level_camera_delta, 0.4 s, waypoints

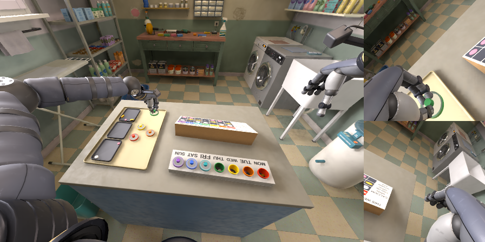R 385 216 327, 0 100 0, 34 0 94, 96, tips 15 -12 123, 21 106 124, 4 106 125, -13 107 122, -28 104 102. L -155 446 583, 0 100 0, -30 1 -95, 8, tips 15 -35 124, 24 -59 126, 6 -57 125, -10 -41 57, -22 -41 52. Base. Head 20 42. Camera 556, 0 67 74, 100 0 0

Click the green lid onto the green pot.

R501500500 L567481436499501500492t501489497i499507498m500505498r499498498l500499498 B500500500
